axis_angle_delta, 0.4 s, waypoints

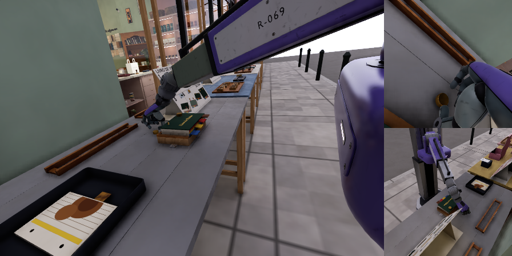R 749 -161 817, 0 -1 -100, 97 24 0, 18, tips 17 22 105, 17 74 106, 6 36 86, -8 31 78, -18 32 70. Base. Camera 176 306 1107, 57 -73 -39, -81 -57 -12

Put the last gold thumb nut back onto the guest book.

position: -0.1 -0.1 -1.9; rotation: 0.27 -0.09 -0.96 0.9; gripper: 1.8; thumb: 0.0 0.0 0.0; index: 0.0 -0.1 0.0; middle: 0.0 0.0 0.0; ring: 0.0 0.0 0.0; little: 0.0 0.0 0.0
base: 0.0 0.0 0.0
